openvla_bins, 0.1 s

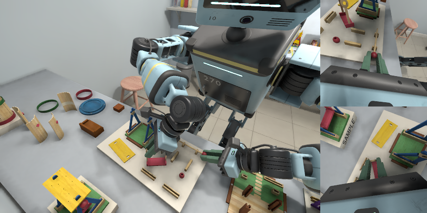R -37 147 505, -52 67 53, -5 -64 77, 18. L 167 180 560, -68 13 72, 58 -51 64, 16. Base. Camera 1326, 2 -77 -64

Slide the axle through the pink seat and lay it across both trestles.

128 126 126 128 126 126 19 128 128 128 128 128 128 29 128 128 128
